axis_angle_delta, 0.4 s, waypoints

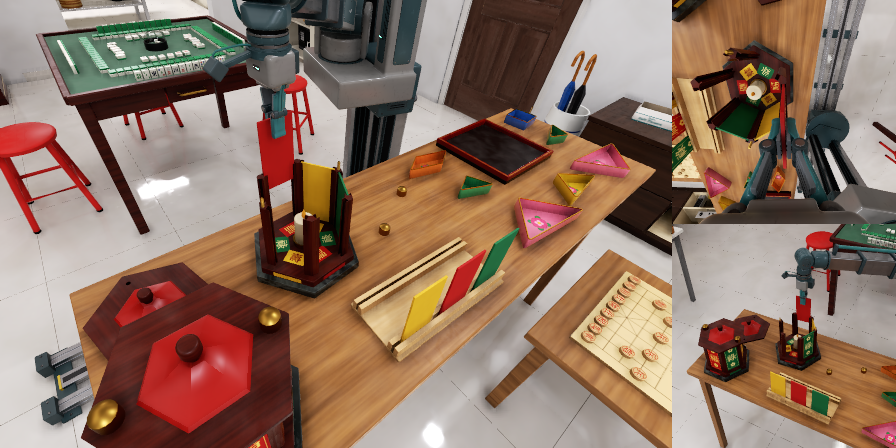R 445 602 276, 0 0 -100, 34 -94 0, 3. Base. Camera 574 1157 577, -31 -65 -69, -92 39 5

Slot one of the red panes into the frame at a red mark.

position: -0.1 0.0 -8.8; rotation: 0.83 -0.55 0.00 0.1; gripper: 0.0
base: 0.0 0.0 0.0
